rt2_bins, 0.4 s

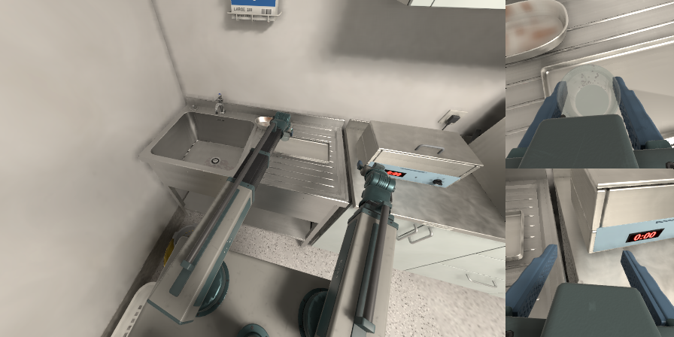R 637 -361 162, 82 -27 -50, -31 -95 0, 80. L 860 38 94, 61 -10 -78, -17 -98 -1, 57. Camera 36 19 738, 61 17 -77, 26 -97 0

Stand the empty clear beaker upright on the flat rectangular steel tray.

0 128 128 128 128 128 128 0 129 123 128 128 128 128 90
